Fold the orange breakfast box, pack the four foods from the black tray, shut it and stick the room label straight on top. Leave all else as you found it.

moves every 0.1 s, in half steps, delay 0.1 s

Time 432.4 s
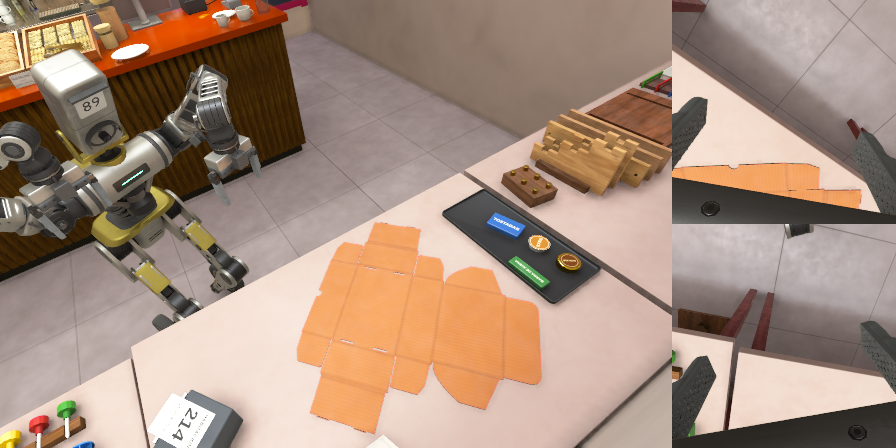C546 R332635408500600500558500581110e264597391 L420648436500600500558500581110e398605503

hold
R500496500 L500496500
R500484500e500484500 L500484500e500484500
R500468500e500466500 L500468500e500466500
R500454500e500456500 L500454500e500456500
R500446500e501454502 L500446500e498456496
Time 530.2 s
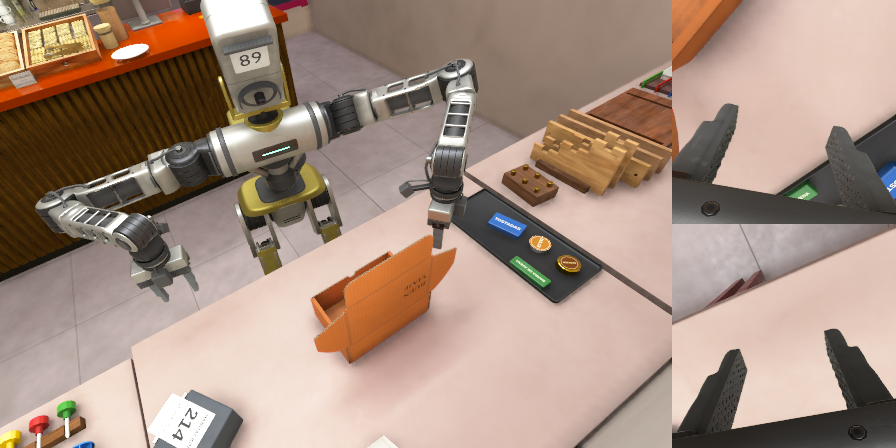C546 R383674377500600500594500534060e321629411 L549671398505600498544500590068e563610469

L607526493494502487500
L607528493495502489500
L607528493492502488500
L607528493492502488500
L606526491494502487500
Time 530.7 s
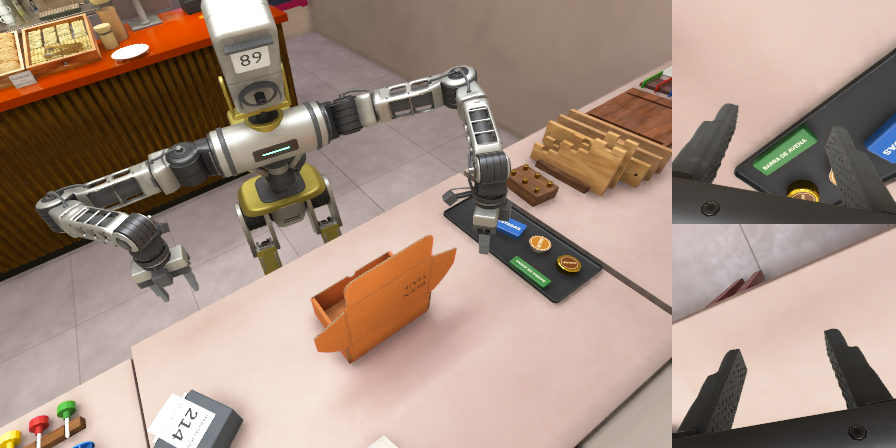C546 R383674377500600500594500534060e320629411 L578679396515599492545500589068e565615472

L606526491494502487500
L606526491494504487500
L604526492492504488500
L601524491492502488500
L595522491495502489500
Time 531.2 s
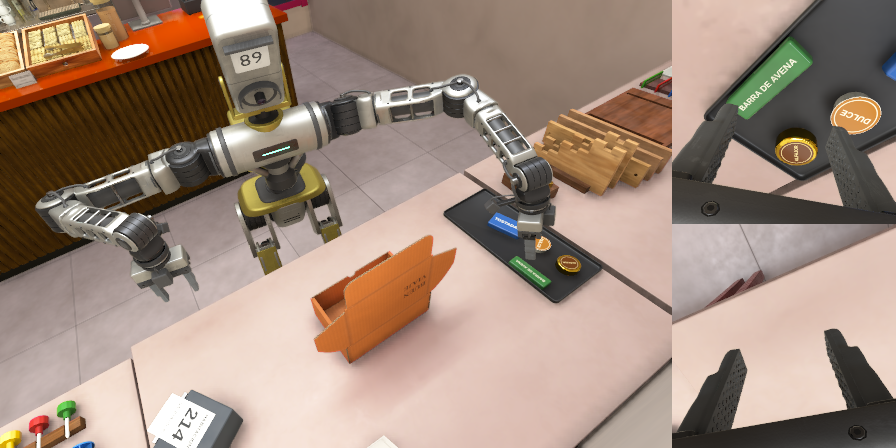C546 R383674377500600500594500534060e320629411 L606686394525596486548500588068e565620467

L580520492495502489500
L562516491494502492500
L535508495
hold
hold
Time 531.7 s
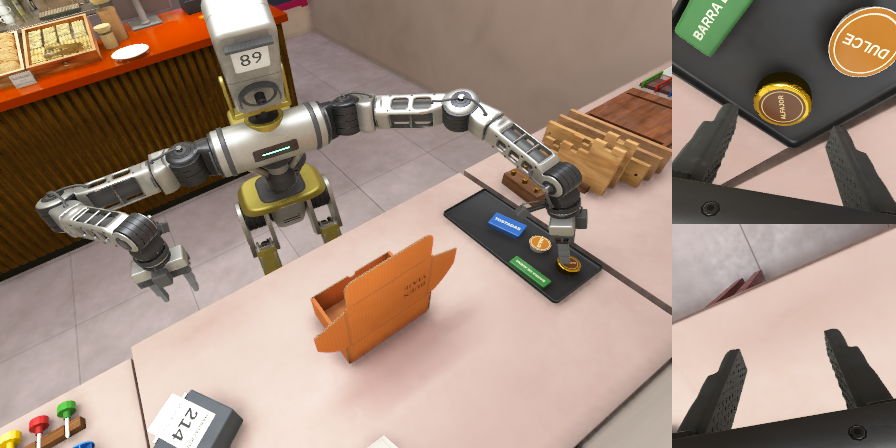C546 R383674377500600500594500534060e320629411 L620689393530594483549500587068e563624461

hold
L506522495
L514544491
L516554491
L514548491500500500497
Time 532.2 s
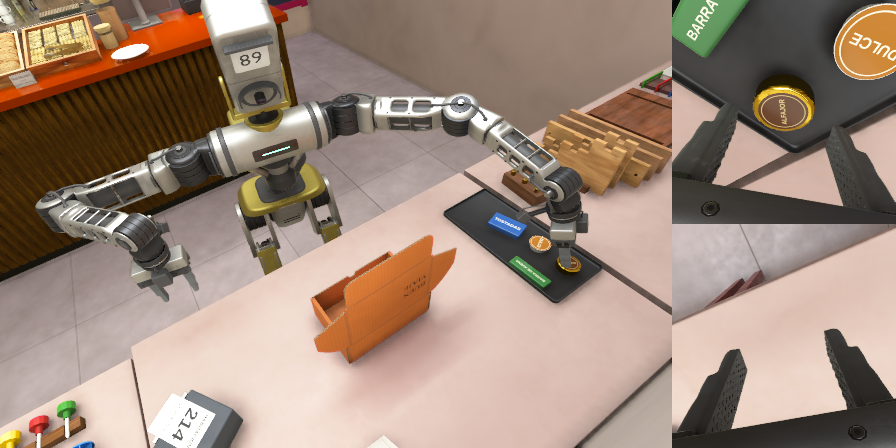C546 R383674377500600500594500534060e321629411 L622695392530594483549500587068e562628456

L512538492500500500496
L508528494
L505516497
hold
hold
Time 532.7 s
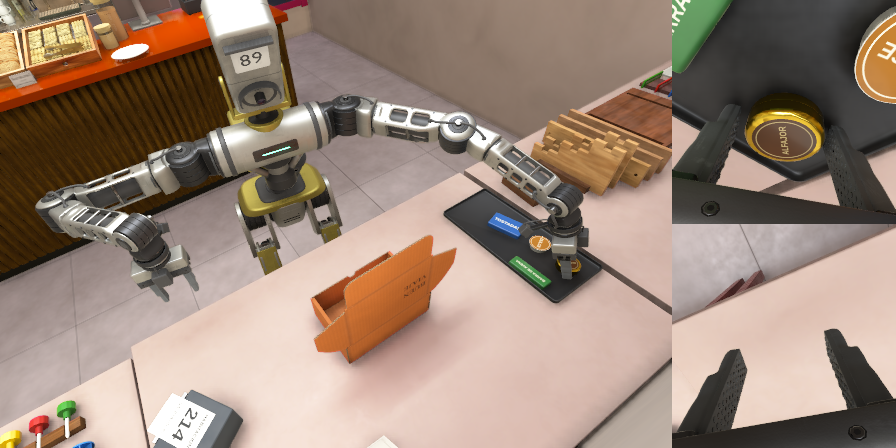C546 R383674377500600500594500534060e321629411 L624703391529594484549500587064e560634451

L500498500499500498497
L500498500499500498496
L500500500500500500500
L500500500501500502497
hold
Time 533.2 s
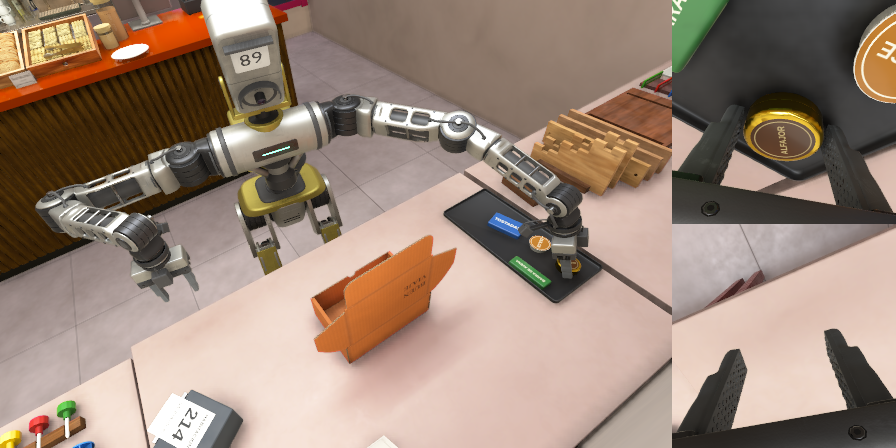C546 R383674377500600500594500534060e320629411 L624703391530594483549500587057e560634451

L500500500500500500497
hold
hold
L500500500500500500497
hold
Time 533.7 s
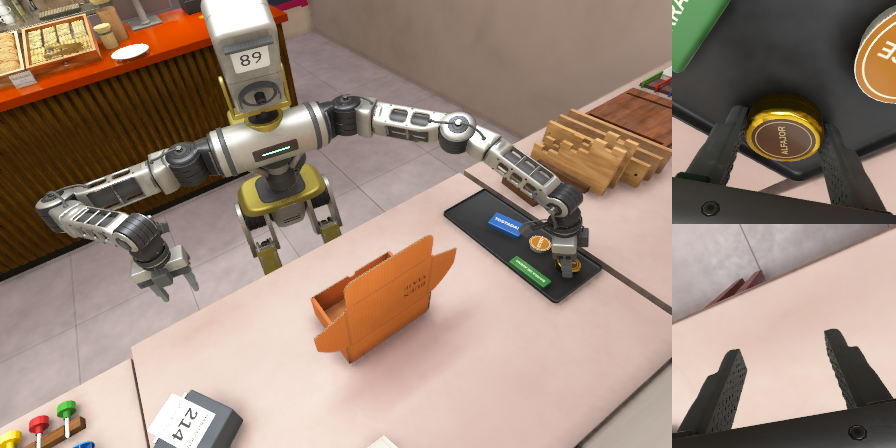C546 R383674377500600500594500534060e321629411 L624703391530594483549500587053e560633451

hold
hold
L498472501
L491446500
L464442499500504500500
L436458501500508500500e519448555
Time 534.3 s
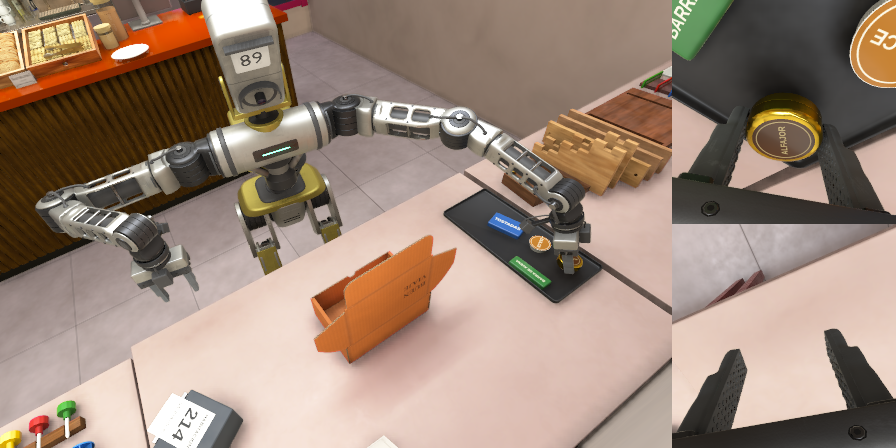C546 R383674377500600500594500534060e321629411 L622696391530594483549500587052e562627456

L415470502500510500500e517458560
L399478500500510500500
L390480500500512500500
L388482501501512502500e507498543
L390482500501512502500e504496527
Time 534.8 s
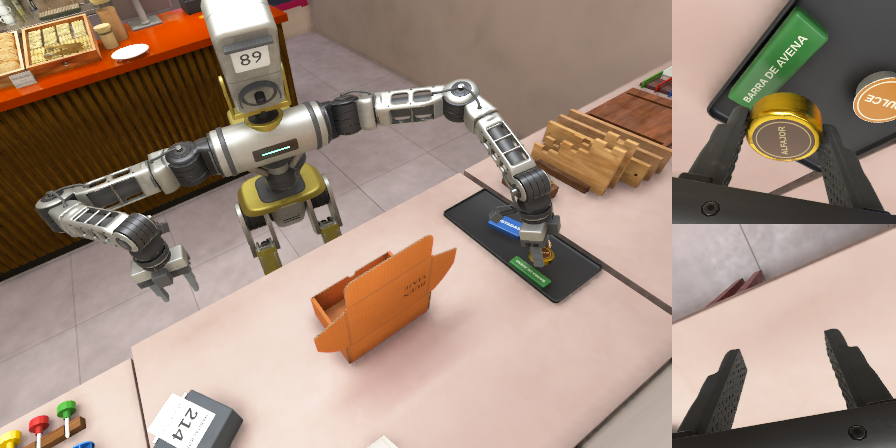C546 R383674377500600500594500534060e321629411 L594688391528594480558500581052e565621471

L390484500501514502500e501492517
L389482498500514500500
L390482500500512500500
L390482500501512502500
L390482500501514502500
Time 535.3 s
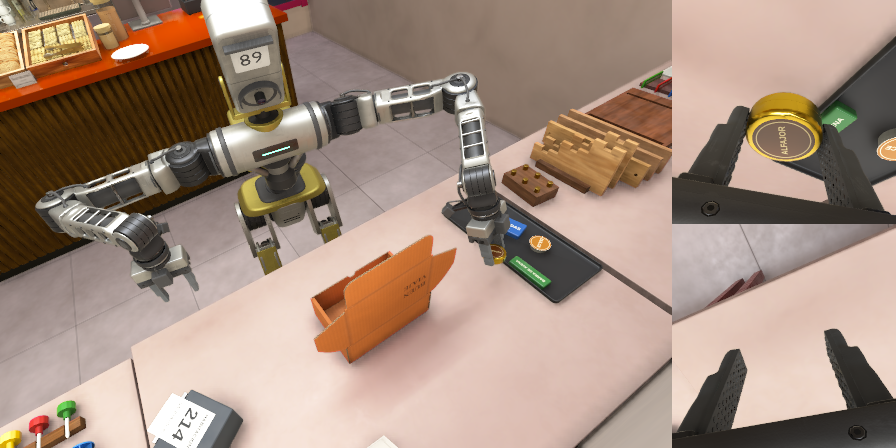C546 R383674377500600500594500534060e321629411 L568683391526594477566500575052e565618473

L389482498501514502500
L390482500501512502500
L391484497500512500500e487474458
L390484491500512500500e481470445
L394488476501512502500e474472428
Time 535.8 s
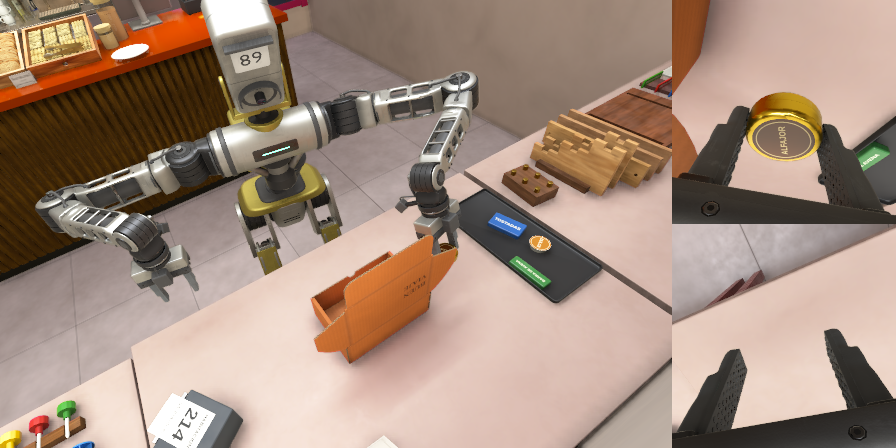C546 R383674377500600500594500534060e321629411 L536678390523594474575500566052e562613463

L402492455501512502500e465476415
L409498441500512500500e455482406
L410500434500512500500e449488409
L414500432500512500500e442492412
L416498433499512503500e439496420
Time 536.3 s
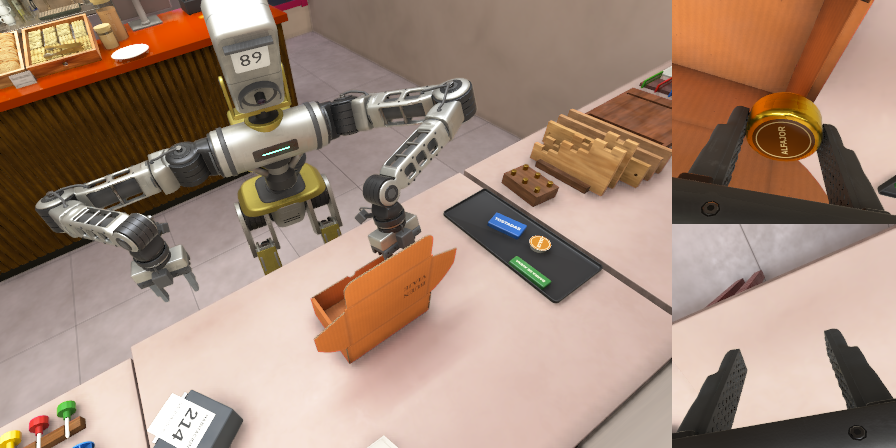C546 R383674377500600500594500534060e321629411 L511677375520594472582499557052e550608439

L423500438499512503500
L434500447498510501500
L455500464
L481498482500502500500
hold
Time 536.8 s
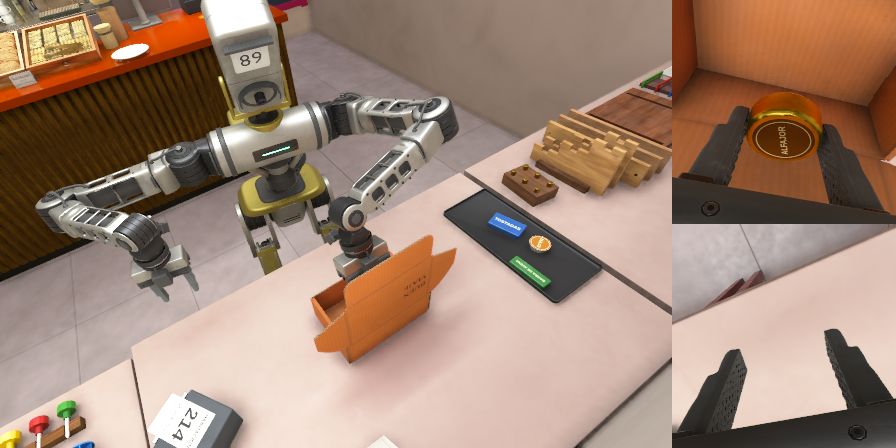C546 R383674377500600500594500534060e321629411 L496677364518594471586500552052e538609427

hold
hold
hold
L498504501
L498512501
L497524499
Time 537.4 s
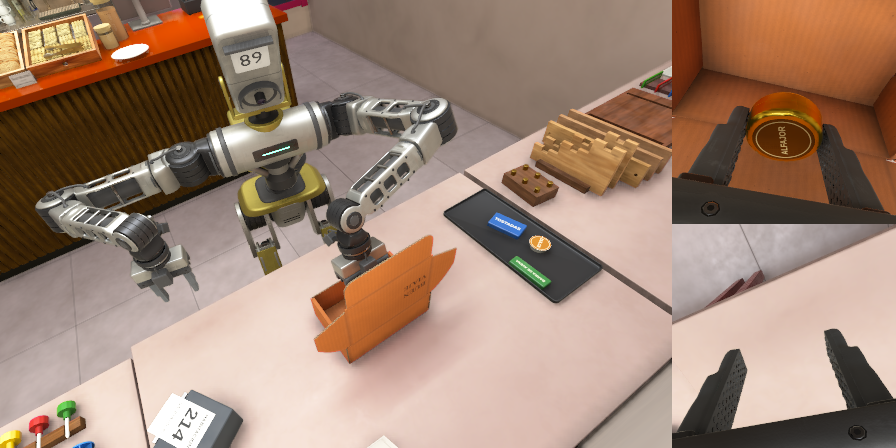C546 R383674377500600500594500534060e321629411 L496678364518594471586500552052e538610427

L497538499
L499560498
L500580500
L500580500
L500566500
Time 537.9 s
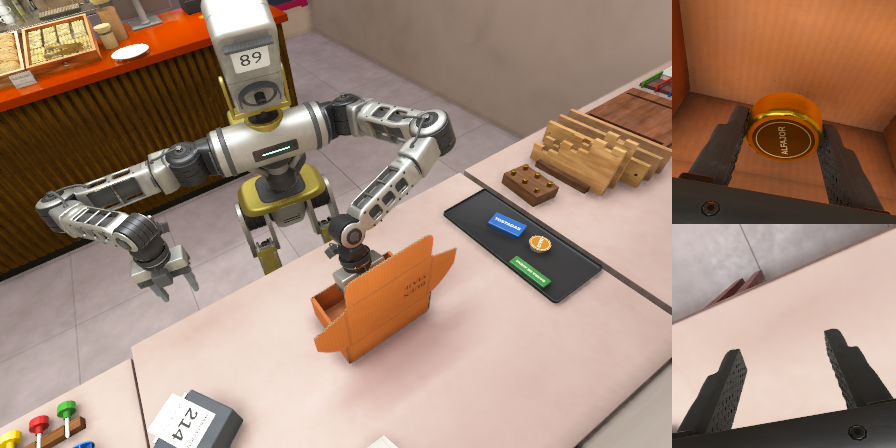C546 R383674377500600500594500534060e320629411 L496695363518594471586500552052e537618424

L500550500
L498536501500502500509
L500520500
hold
hold
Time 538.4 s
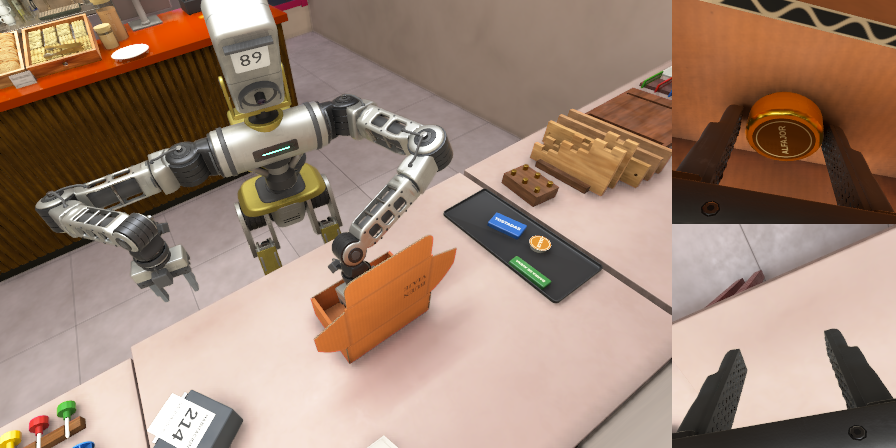C546 R383674377500600500594500534060e320629411 L496703363518594471586500551061e537623422

hold
hold
L500462500
L501424502
L505404506500498500500e512442521
L512406516
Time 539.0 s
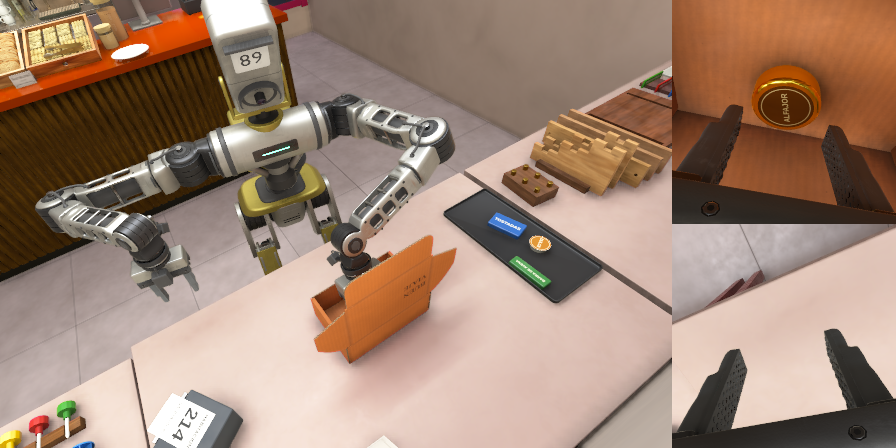C546 R383674377500600500594500534060e320629411 L496690364517594471586500551061e538615425

L534432540503494503500
L556464564504492505500
L569486578504490505500
L571496582505488506500
L571502582507488506500
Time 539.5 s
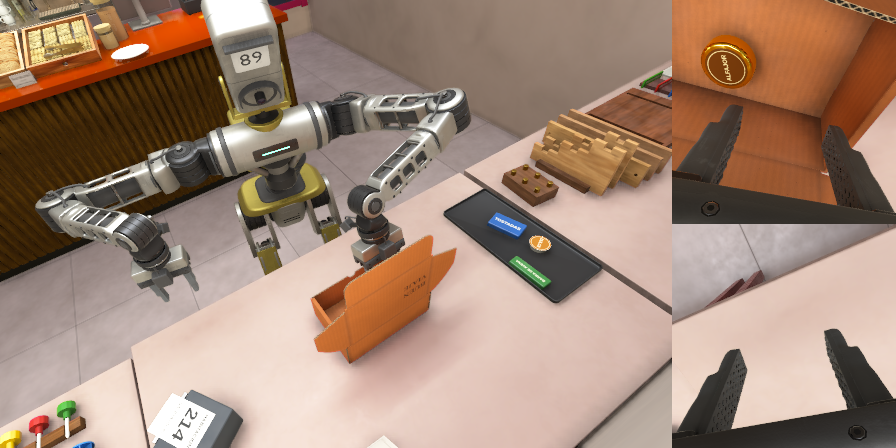C546 R383674377500600500594500534060e320629411 L510680380516595475582502558061e553610443

L574502580507488506500
L579502571507488506500e544514596
L589504558507488506500e534514592
L595508540507488506500
L602510526507488506500
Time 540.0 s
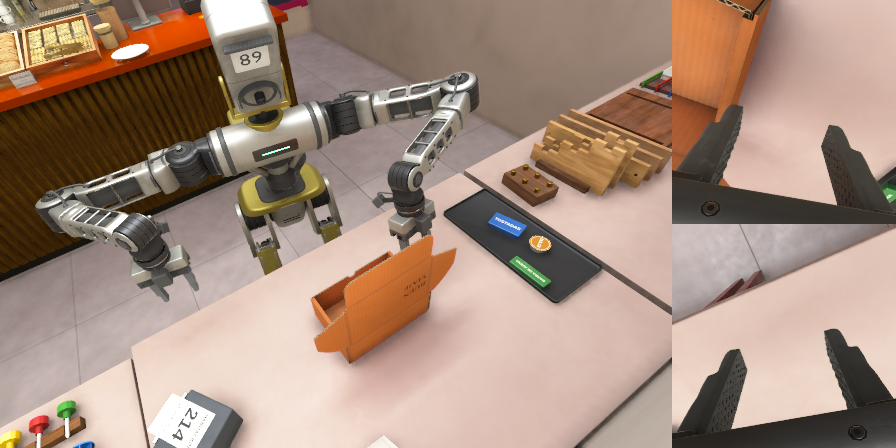C546 R383674377500600500594500534060e320629411 L536681398512598482574503567061e564615467

L605510518507488506500
L604508516506486504500
L604508516506486504500
L604510516507488506503
L606510515507488506500
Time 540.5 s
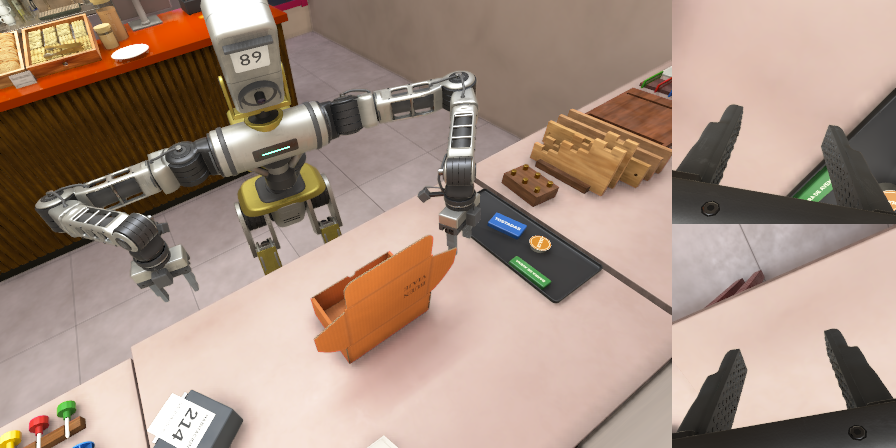C546 R383674377500600500594500534060e320629411 L561683402509599489566502575062e566621479

L604508516504488505500e501504506
L604508516504488505500e500500500
L604508516506488504500e499502489
L604510516507488506500e499502474
L604508516504488505500e499500465
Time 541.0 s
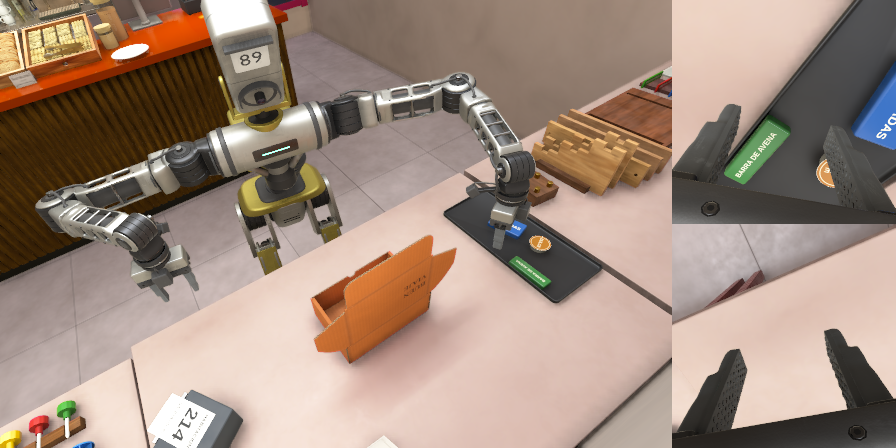C546 R383674377500600500594500534060e320629411 L589686406504600495558502582064e566621477

L602508515506488504500
L594508514506488504500
L580506512503490503500
L564504510503492501500
L536502506
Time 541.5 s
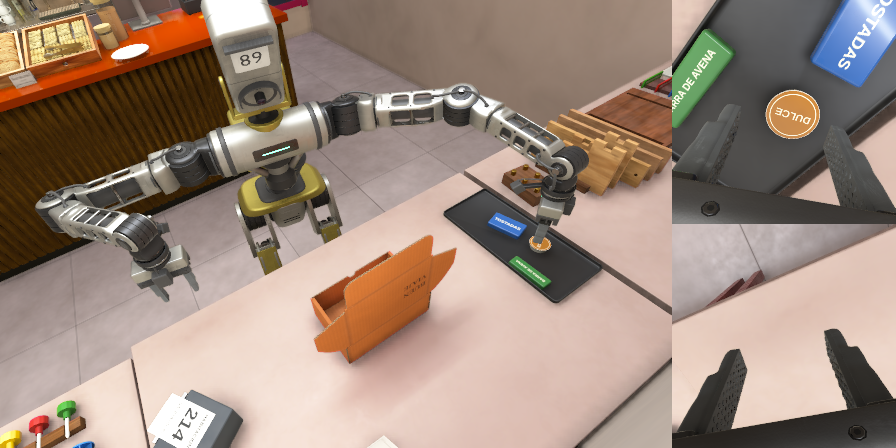C546 R383674377500600500594500534060e320629411 L612688410500600500550500587064e564624463

hold
hold
hold
L503524501
L503548501
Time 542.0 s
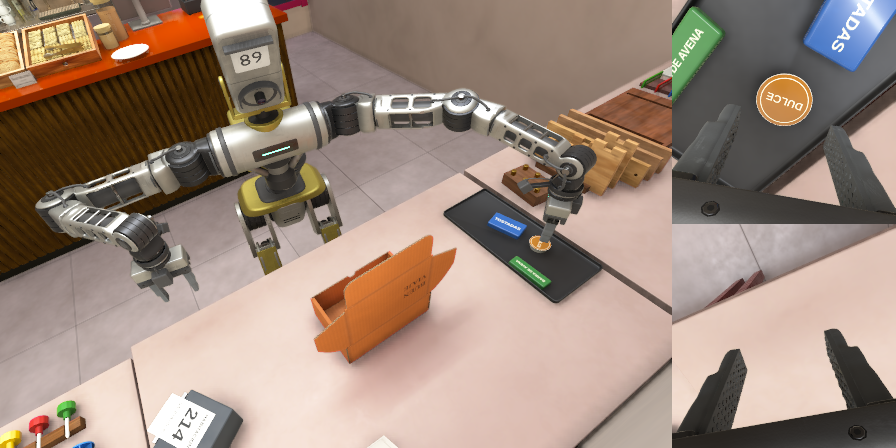C546 R383674377500600500594500534060e320629411 L613691410501600500549500587064e564625462

L500556500
L499550498
L499540498
L500530500
L500516500
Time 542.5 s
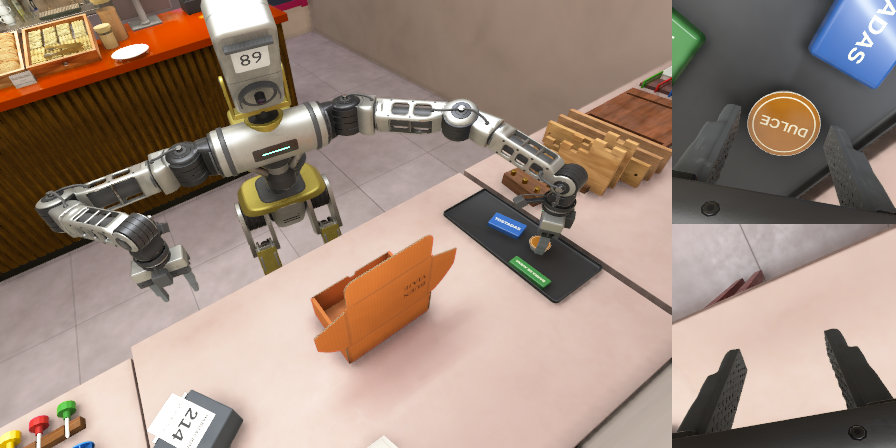C546 R383674377500600500594500534060e320629411 L613702410500600500549500587064e563631460

hold
hold
L500500500501500502497
L500500500501500502496
L498500501500500500500
L498500501500500500497
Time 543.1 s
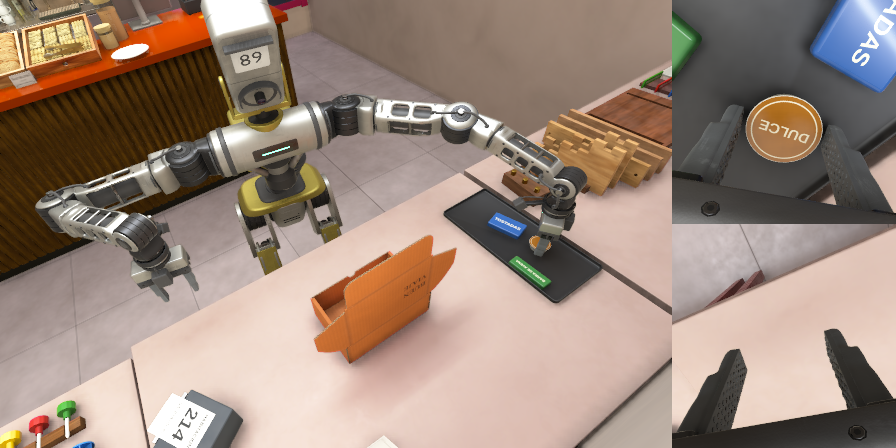C546 R383674377500600500594500534060e320629411 L613702410500600500549500587060e563631459

L501500502
L500500500500500500497
L500500500
L500500500500500500497
hold
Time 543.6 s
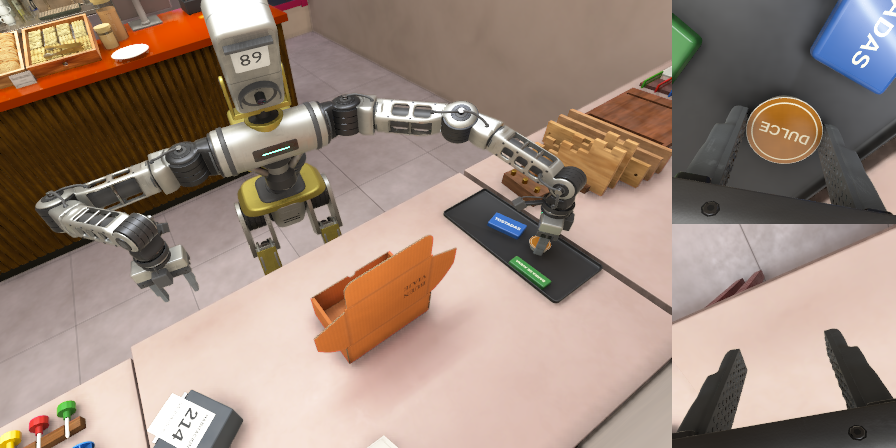C546 R383674377500600500594500534060e320629411 L613702410500600500549500587052e563631459

hold
hold
hold
L497472499
L488446499
L460442499500504500500
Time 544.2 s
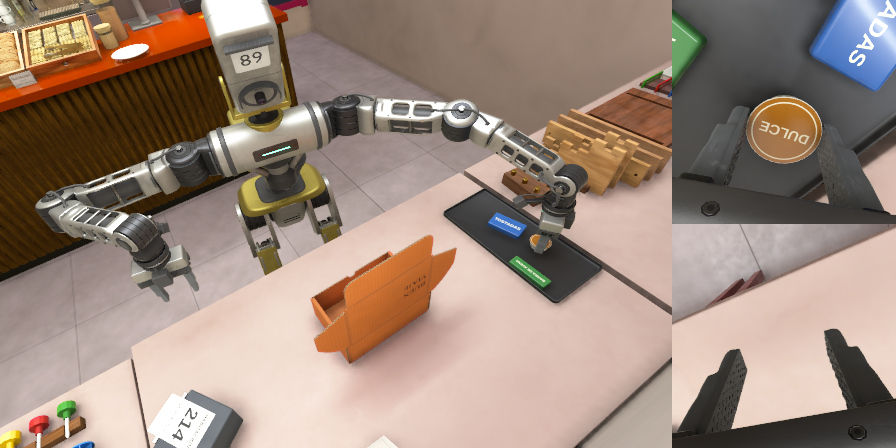C546 R383674377500600500594500534060e320629411 L612697410500600500549500587052e564628461

L428458498500508500500
L408470496500510500500e509470562
L396478495500512500500
L389482494500514500500
L389482494501512502500
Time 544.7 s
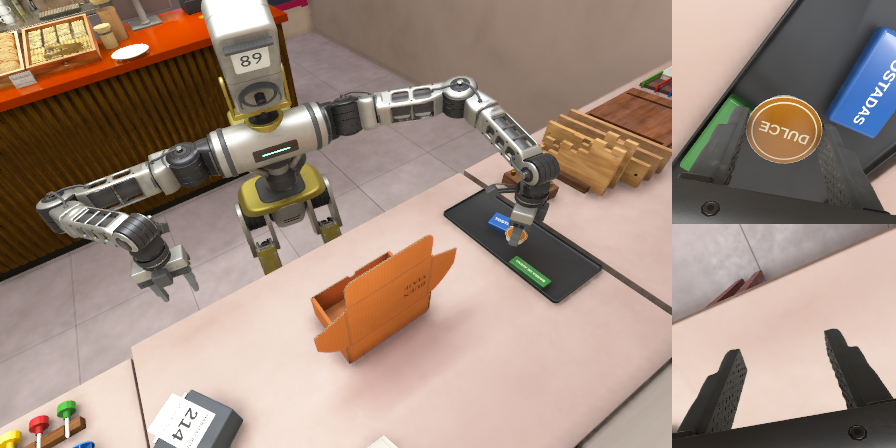C546 R383674377500600500594500534060e321630411 L588689409501600500557500582052e566622477

L389482494501512502500
L391482493501512502500
L391482493501514502500
L390482496501514502500e498486492
L390482496501512502500e497480484
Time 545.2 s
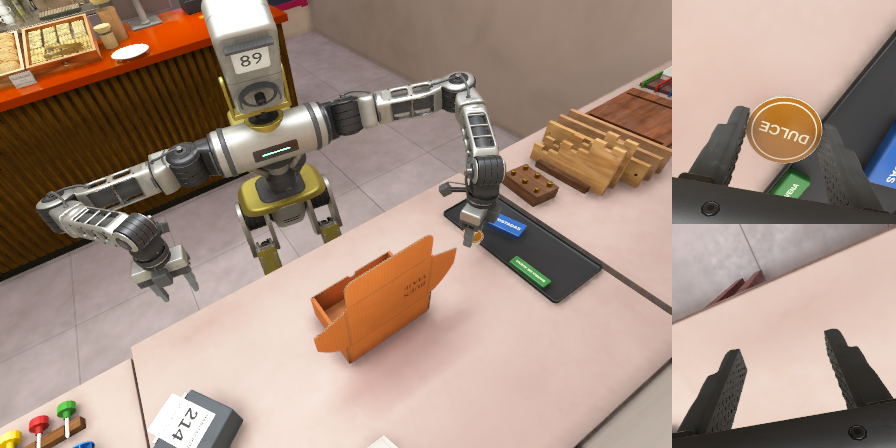C546 R383674377500600500594500534060e321629411 L556683407501600500567499574052e566620478

L391482493499512503500
L391484493500512500500
L391482493500512500500
L392482490501512502500
L393484483501514502500e481470436
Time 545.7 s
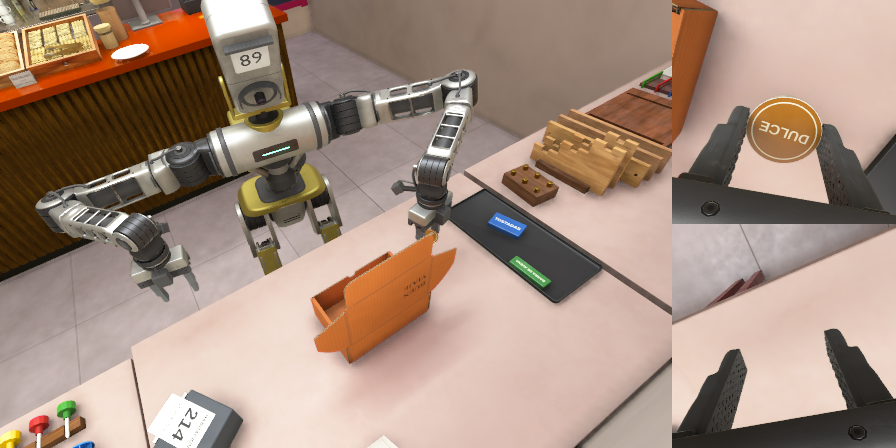C546 R383674377500600500594500534060e321629411 L530679405501600500574500567052e564615468

L399490467501514502500e471468419
L408494448501512502500e462472408
L414498434501510502500
L417498426498512501500
L418500428498512501500
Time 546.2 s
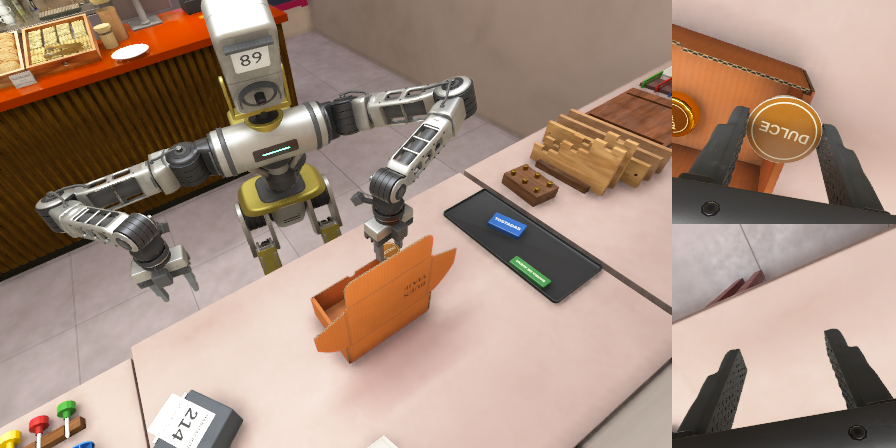C546 R383674377500600500594500534060e321629411 L503677389500600500582499557052e553609444

L421500429498510501500
L430500435498510501500
L440500446500510500500e444498445
L463500467
L487500486
